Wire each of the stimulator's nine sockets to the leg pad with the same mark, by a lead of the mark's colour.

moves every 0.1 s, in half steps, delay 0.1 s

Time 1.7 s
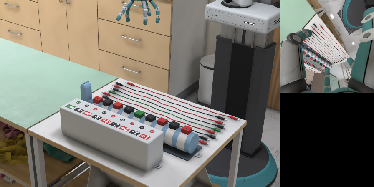C528 R501678757503597476578482440128t500427647i612463629m542558647r458558647l388463629e582560789

R503500501t500506500m493491500r507491500
Rt500507500m493491500r507491500
Rt500508500m493491500r507491500
Rt500508500m493491500r507491500
Rt500509500m493490500r507490500
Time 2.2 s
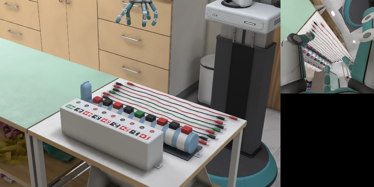C528 R501678756502597474578482440100t500436647i612463629m532545647r468545647l388463629e582560789

R504496502t500509500m493490497r507490497
Rt500508500m493490493r507490493
Rt500509500m493490489r507490489
Rt500510499m494491488r506491488
Rt500511496m494492492r506492492
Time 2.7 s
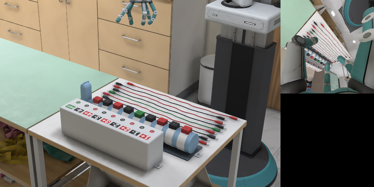C528 R501678756502597474578482440066t500450647i612463629m521529639r479529639l388463629e582560790

Rt500511492m494492496r506492496
Rt500511489m494491499r506491499 B505499501
Rt500511489m494491499r506491499 B514496503
Rt500511493m497495500r503495500 B525492505
Rt500509497m497496500r503496500 B535489506
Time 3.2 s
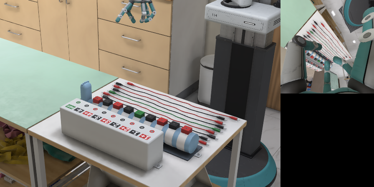C528 R499678754502597474578482440034t500467634i612463629m513517633r487517633l388463629e577559786

Rt500507499m497497500r502497500 B542488507
Rt500506500 B545487508
Rt500505500 B544487508
Rt500506500 B540489508
Rt500505500 B532491506
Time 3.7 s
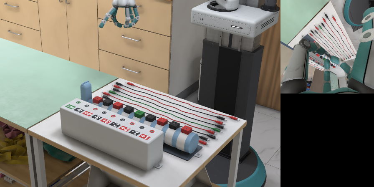C528 R480678736503597474580482442021t500478633i612463629m510514633r489514633l388463629e558560770

Rt500502498i500500501m499498498r502498498l500500501 B523493504
Rt500501500m501500500r501500500 B511496502
Rt500501500
Rm501501501
hold
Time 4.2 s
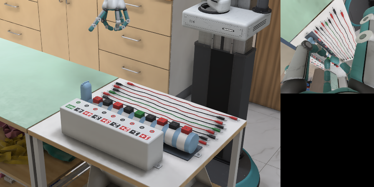C528 R474678730504597474580482443018t500482632i613463629m510513632r491513632l387463629e554559767

Rt500501500
hold
hold
hold
hold
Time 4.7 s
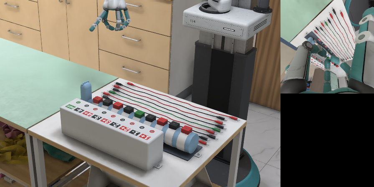C528 R474678730504597474580482443017t500483632i612463630m510514633r491514632l388463630e553560766

hold
hold
Re506508501
Re509514503
R501496502e511516502
Re512518504
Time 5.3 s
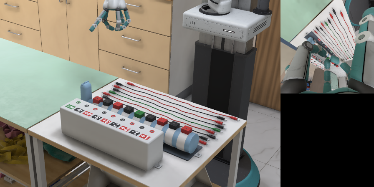C528 R474678730504597474580482443017t500483632i612463630m510514633r491514632l388463630e555562767

Re514522503
Re515526504
Re517528503
R503496501e518530505
Re518532505
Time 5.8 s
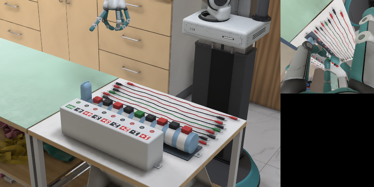C528 R474678730503597474580482443017t500483632i612463630m510514633r491514632l388463630e559569768

Re517534503
Re515536504
Re515536504
Re514536503
Re512536504
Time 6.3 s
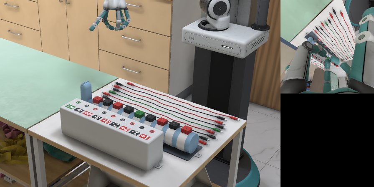C528 R474678729503597474580482443017t500483632i612463630m510514633r491514632l388463630e564579769

Re512536504
Re512536504
R501500502e511536502
Re509536503
Re509538503
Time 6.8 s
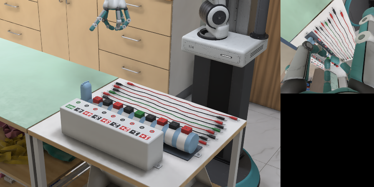C528 R474678730503597474580482443017t500483632i612463630m510514633r491514632l388463630e567589770

Re509540503
Re508536502
Re506526501
Re503520501
R501502502
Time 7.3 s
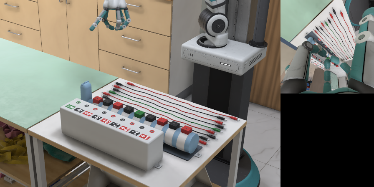C528 R474678730503597474580482443017t500483632i612463630m510514633r491514632l388463630e569597770

Re500512500
hold
hold
hold
hold
